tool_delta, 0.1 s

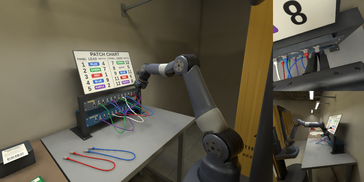R -8 256 1035, -37 86 35, 68 0 73, 11. Base. Camera 1298, -1 22 97, 100 3 0

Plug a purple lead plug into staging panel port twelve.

R503500501500500500489 B500500500
